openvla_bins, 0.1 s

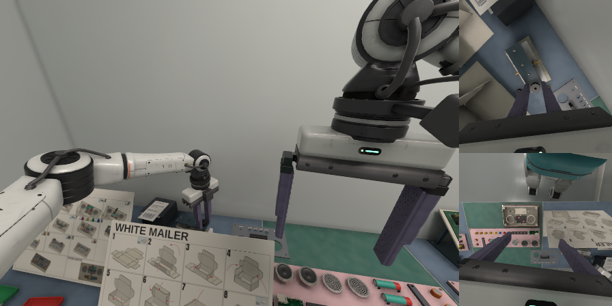R 149 130 239, 0 92 38, -95 -12 28, 128. L -99 263 608, 0 92 38, 64 -29 71, 32. Base. Camera 1389, 0 -93 -38

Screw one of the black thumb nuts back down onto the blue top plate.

128 128 128 128 128 128 255 128 128 128 128 93 114 64 128 128 128
